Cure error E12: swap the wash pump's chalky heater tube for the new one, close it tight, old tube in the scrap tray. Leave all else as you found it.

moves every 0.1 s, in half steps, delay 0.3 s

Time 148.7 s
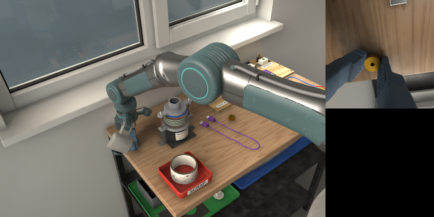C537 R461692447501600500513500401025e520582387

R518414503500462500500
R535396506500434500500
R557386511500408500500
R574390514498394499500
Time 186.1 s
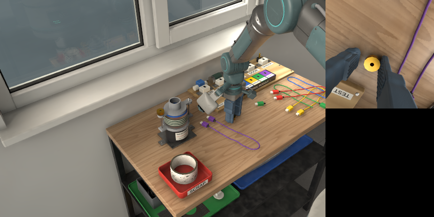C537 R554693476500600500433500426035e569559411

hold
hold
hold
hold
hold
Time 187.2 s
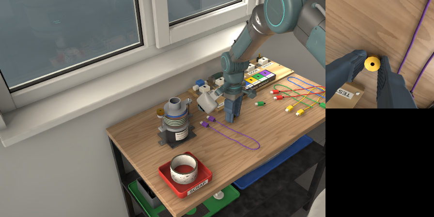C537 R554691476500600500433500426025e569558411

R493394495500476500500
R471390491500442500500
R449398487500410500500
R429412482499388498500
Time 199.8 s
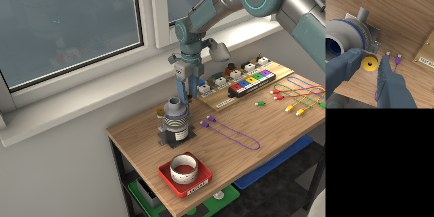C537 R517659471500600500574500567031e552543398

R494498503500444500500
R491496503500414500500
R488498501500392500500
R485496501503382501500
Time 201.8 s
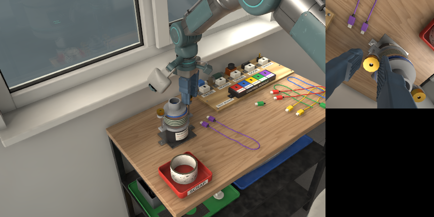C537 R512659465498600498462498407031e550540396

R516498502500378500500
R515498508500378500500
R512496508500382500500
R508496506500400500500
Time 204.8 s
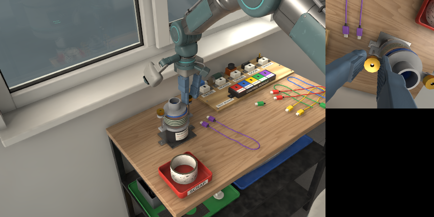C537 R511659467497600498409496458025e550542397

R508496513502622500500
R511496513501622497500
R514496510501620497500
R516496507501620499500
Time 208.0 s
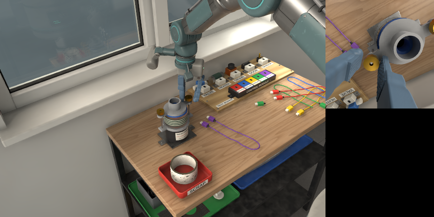C537 R510658469495600501400495501031e550542397

R512498486499378502500
R513496488499380502500
R517496492500380500500
R516496497500378500500
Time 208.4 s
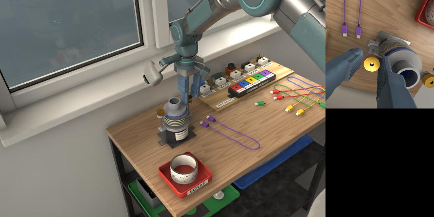C537 R511659466496600496435495424031e550542397

R516498500500378498500
R516498502500378498500
R515498505502378500500
R512496508501382503500
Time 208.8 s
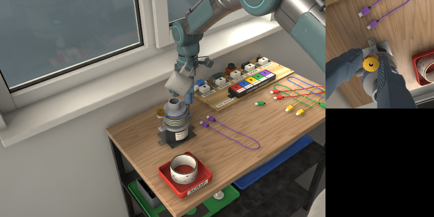C537 R515658465500600495516495401031e551542397

R509496507500400500500
R505496506499424496500
R500498504500458496500
R498498501501486497469
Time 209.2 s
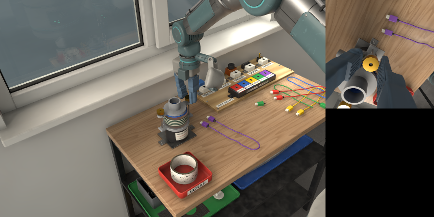C537 R517658467504600497584495446031e551542397

hold
R499496498
hold
hold
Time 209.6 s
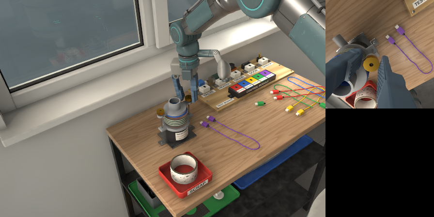C537 R517659468507600498595493470031e550543397

hold
hold
hold
R500496494501526502500
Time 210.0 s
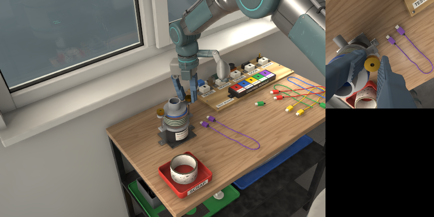C537 R517659468507600498595493470025e550543397

R499496492501556502500
R495496489500588500500
R493496488500608500500
R491496489500620500500
R489496492499620502500
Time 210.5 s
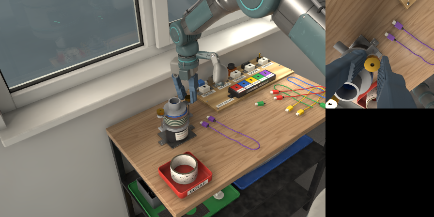C537 R517659467506600496579493439025e550543397

R487496494499620502500
R486496497500622500500
R486496502500622500500
R489496504500622500500
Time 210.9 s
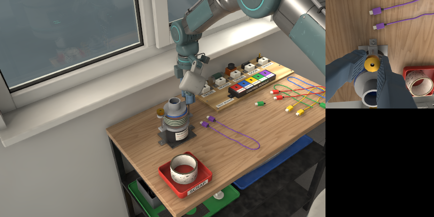C537 R514659465500600494506494400025e550543397

R490496507501622502500
R492496509501622502500
R495496512500622500500
R498496512500622500500
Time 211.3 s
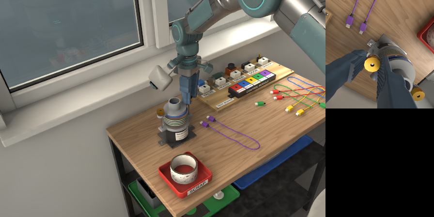C537 R512659466495600495428493431025e551542397

R501496513502620501500
R503496514502620500500
R506496513502622500500
R511496511502622499500
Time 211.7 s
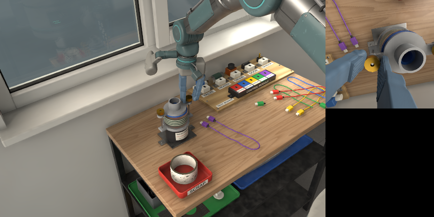C537 R511659469493600500401493511025e551542397

R513496508502622499500
R516498507501620499500
R517498503501620498500
R516498501501622498500
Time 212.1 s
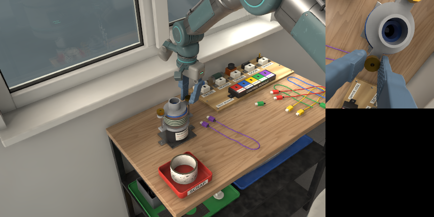C537 R512659471496600506444493582025e551541396

R516498498500622498500
R518496494500618498500
R515496495499600498500
R513496495499576498510
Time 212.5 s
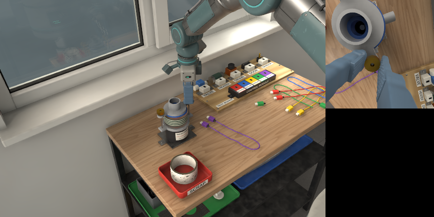C537 R515659472501600507526493596025e550541396

R510496497499542498506
R507496498500516500500
hold
R500498497500494500500
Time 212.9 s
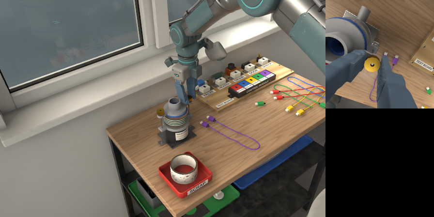C537 R516659471505600505573493568026e550542396

R497498500497472500500
R493498502495444503500
R492498503493412504500
R487498503495390504500
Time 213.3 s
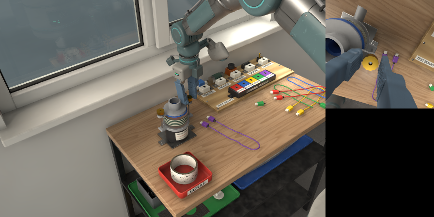C537 R517659472504600505569494572031e550542397

R485498501504378503500
R483496499511376501500
R484496493510376501500
R485496490506376503500
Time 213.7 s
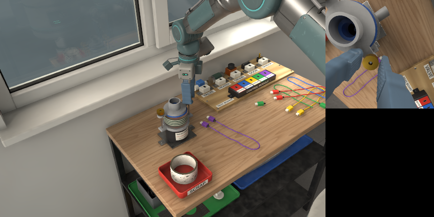C537 R514659473500600503504497600031e551543398

R490498488501376503500
R491496487501378503500
R493496482500378503500
R495496482501376502500
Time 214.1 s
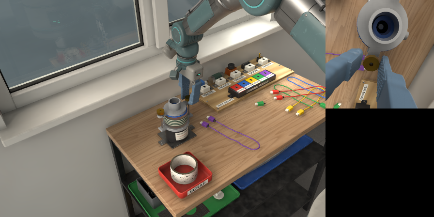C537 R511659471495600506426492567031e551541397

R499496481500376500500
R504498481500376500500
R508498483498376502500
R511498485497376501500
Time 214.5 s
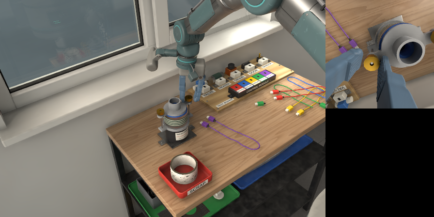C537 R510658468492600500401492486031e551541397

R514498487499376502500
R515498489500376500500
R517496493500378500500
R516496496500378500500
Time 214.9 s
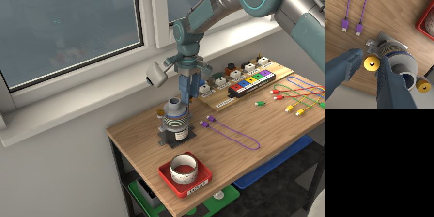C537 R512659466495600493448492415031e551543398

R516498499500376500500
R516498503500376500500
R514498508504376501500
R512496511506376506500
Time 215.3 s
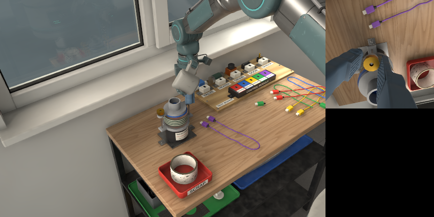C537 R515659465502600492533492406031e550543398

R509496511505376504500
R506496513502382499500
R503498512500400494500
R501498508500424492500
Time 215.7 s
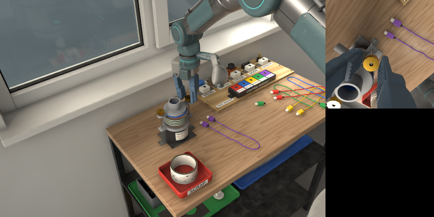C537 R518658467504600498594495465031e551542397

R500498502502456494500
R498496500502484498469
hold
hold
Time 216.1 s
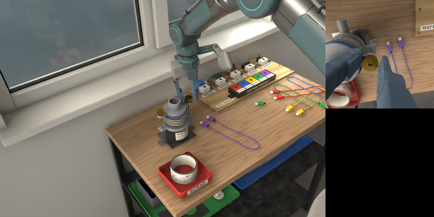C537 R518659470509600502597491521031e549543397

hold
hold
hold
hold
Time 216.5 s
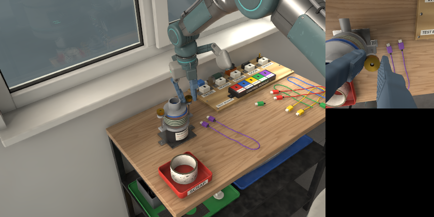C537 R517659469509600502597491522025e549543397

hold
R503496494500526500500
R503496490500556500500
R501496488500586500500
R500496486500606500500
R497496484500616500500
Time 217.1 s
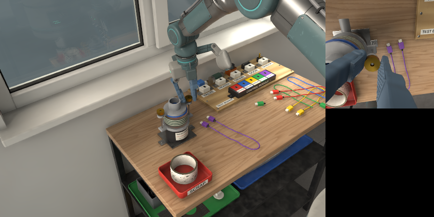C537 R517659469509600501599491510025e549543397

R494496485500618500500
R492496488500618500500
R490496490500618500500
R488496493499618502500
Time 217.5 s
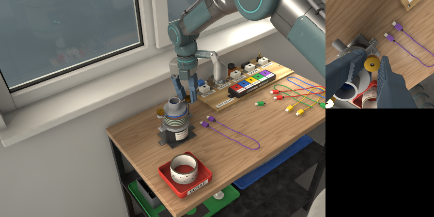C537 R517659467508600495580491440025e549544397

R487496495499618502500
R488496498498618500500
R488496503498618500500
R489496505500618500500
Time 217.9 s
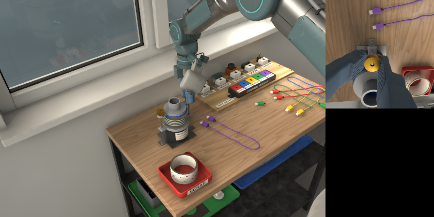C537 R514659465501600491509491401025e550544398

R490496508501618502500
R492496509501618502500
R494496511502618501500
R499496513500618500500
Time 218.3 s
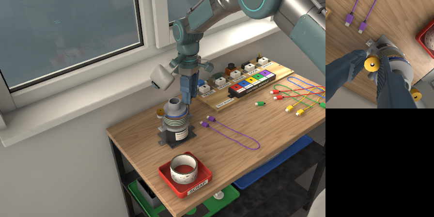C537 R512659466494600493432491427025e551543398

R501496513500618500500
R504496514502618500500
R507496513502618500500
R511496511502618499500
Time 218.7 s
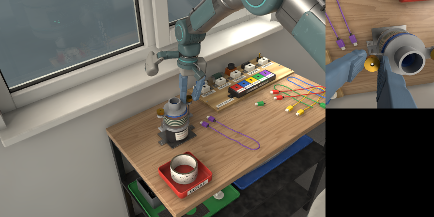C537 R510659469490600500400490502025e552541397

R513496508502618499500
R516496507500618500500
R515498502500616500500
R513498500501600498500
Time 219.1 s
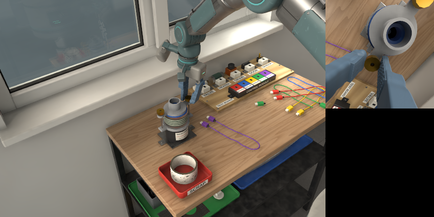C537 R511659471493600507435490575025e551540396

R508498499500576498500
R504498498500546500500
hold
hold
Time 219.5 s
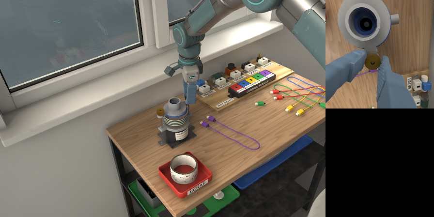C537 R514658472500600510502490600026e550540396

hold
R500500500500500500510
R500500500500500500507
hold
hold
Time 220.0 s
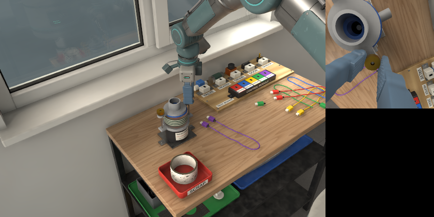C537 R515658472501600509515491598025e550540396

hold
R501494496
hold
hold
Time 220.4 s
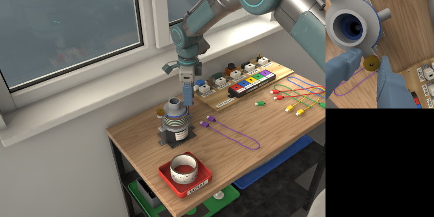C537 R514659472501600509515491598032e550540396

hold
R500490500
R500482502
R502468502
R502460498500498500503
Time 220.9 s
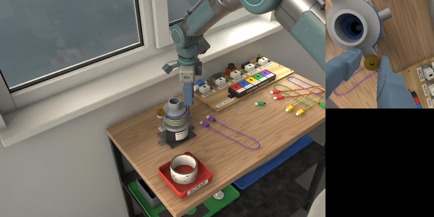C537 R515658472501600509515491598032e550540396

R494458493500488500500
R483462487498472500500
R460470473496450499500
R437476459494432499500
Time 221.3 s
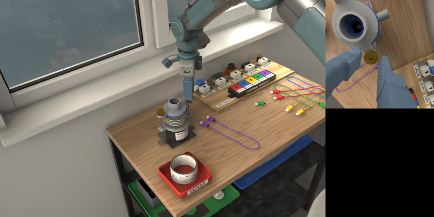C537 R514651472501600510512490599032e551536394

R413482445494416498500
R405490439494408497500
R409500441494408498500
R423510449495418497500
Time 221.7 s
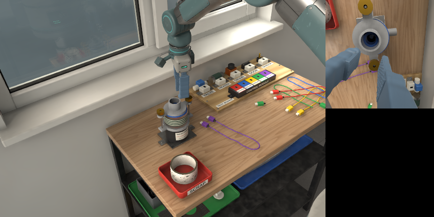C537 R503647465499600505468494594035e546535390

R449518464495438496500
R472520480496458499500
R491512492497480500500
hold
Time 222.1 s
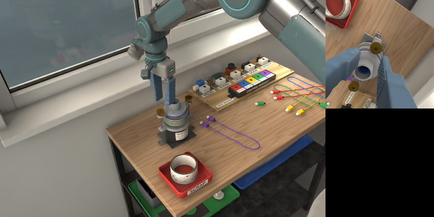C537 R486649456500600501421499561035e537539387

R503496498501500502500
hold
hold
hold
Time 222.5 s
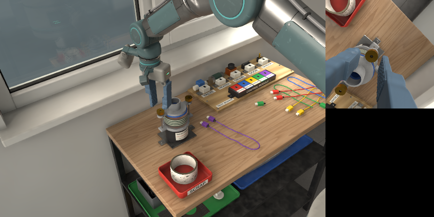C537 R485651455500600500416500554035e536541387

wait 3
R503498501
hold
hold
R501496497
R501502497503502505500
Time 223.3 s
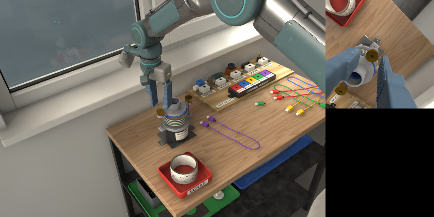C537 R485651455500600500416500554035e537541387

R500510500508504512500
R502520499509504513500
R502526499507502510500
R502528499
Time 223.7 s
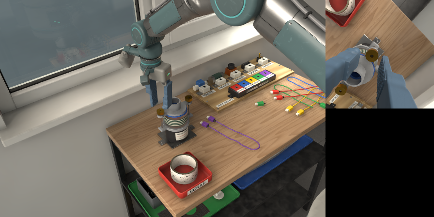C537 R485651455498600502416497555035e537539387

R503522498
R505512496
R506506495
hold
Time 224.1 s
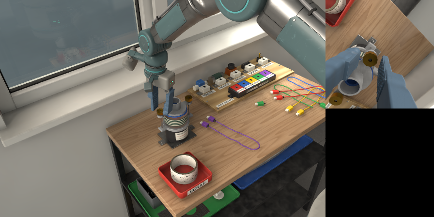C537 R485657455492600506417490556035e538540387

R503500498
R503498498500500500465
hold
hold
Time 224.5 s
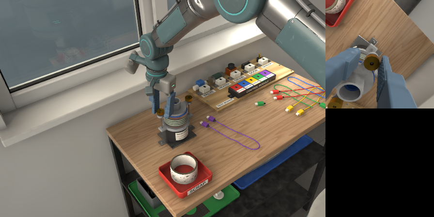C537 R486658455492600506417490556035e538540388

hold
hold
hold
R503496500500520500500
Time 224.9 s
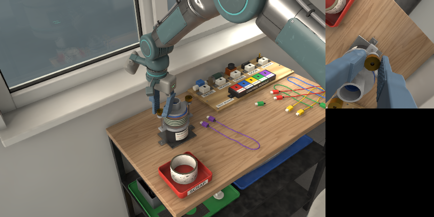C537 R486659454492600506417490555025e538540388

R505496504500540500500
R507498505500566500500
R508498506500582500500
R510498503500590500500
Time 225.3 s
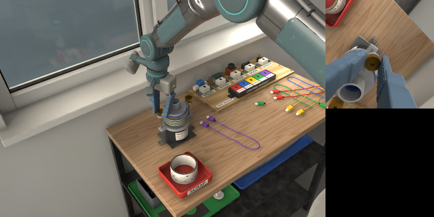C537 R486659455493600506422490562025e538540387

R510498503500588500500
R508498501500574500500
R506498501502558500500
R504498500502534500500
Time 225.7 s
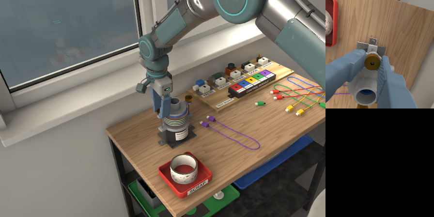C537 R488659456497600509466491594025e537540387

R502498500502514500500
hold
hold
R500498500500502500510
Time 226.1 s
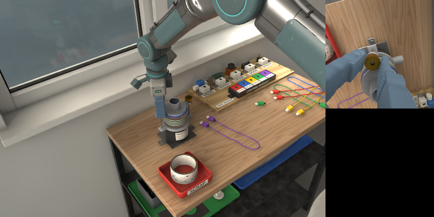C537 R489658456500600509499491600025e537540387

R500498500500502500507
hold
R502498500
hold
R502490500
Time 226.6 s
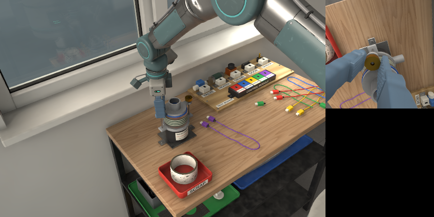C537 R489658456500600509500491600032e537541387

R502482502
R502468502
R502454498500500500528
R505434492
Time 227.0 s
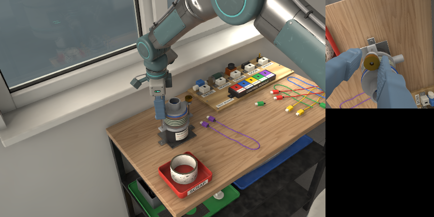C537 R489658456500600509500491600032e537540387

R513420483498498500500
R532414464494498500500
R549418445490500501500
R557436435490502500500
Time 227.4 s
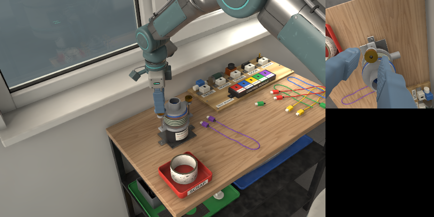C537 R489648456500600509500491600056e540532384

R554458440490500498500
R539488455492500498500
R524506474492500498500
hold
